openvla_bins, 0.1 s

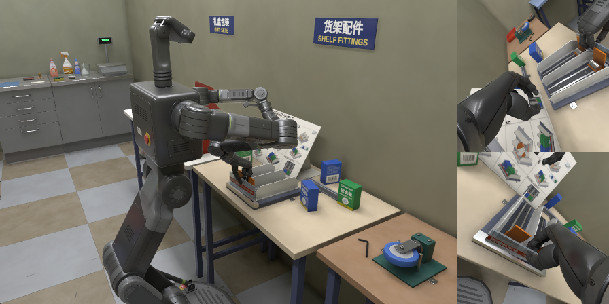R 63 125 1561, 11 93 34, 88 -25 40, 2, tips 14 36 124, 25 51 125, 6 53 125, -10 43 56, -22 42 51. L 204 -60 1726, 2 93 37, -53 -30 79, 20, tips 15 -29 124, 24 -64 126, 6 -64 125, -10 -40 66, -22 -39 60. Base. Camera 786, -2 -93 -37

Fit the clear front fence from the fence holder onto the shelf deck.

128 125 127 128 128 128 14 128 127 128 128 130 128 128 129 128 128 128 128 128 128 128 128 128 128 128 128 128 52 128 128 128 128 128 128 128 128 128 128 128 128 128 128 128 128 128 128
